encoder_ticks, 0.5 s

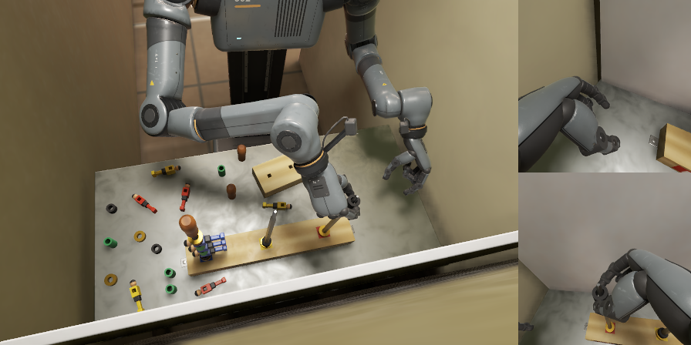R joints 52 21 -43 107 35 -78 90, 580 123 324, -7 64 -77, 99 -6 -14, 10, tips 16 27 124, 25 62 125, 6 45 63, -14 42 57. L joints -18 22 1 132 10 -71 73, 481 337 151, 38 -43 -82, -63 -77 12, 32, tips 17 -13 123, 27 -80 125, 6 -44 75, -13 -40 66. Torso joints 615. Camera 770 -117 949, -40 8 -91, 10 99 4
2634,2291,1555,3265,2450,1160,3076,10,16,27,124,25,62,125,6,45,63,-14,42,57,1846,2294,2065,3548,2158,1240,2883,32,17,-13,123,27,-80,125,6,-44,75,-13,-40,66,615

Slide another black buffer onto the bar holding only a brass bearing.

2522,2293,1469,3210,2350,1310,3069,0,19,43,120,24,47,120,6,45,63,-13,43,56,1846,2294,2064,3548,2157,1240,2883,32,17,-13,123,26,-80,125,6,-44,75,-13,-40,66,616
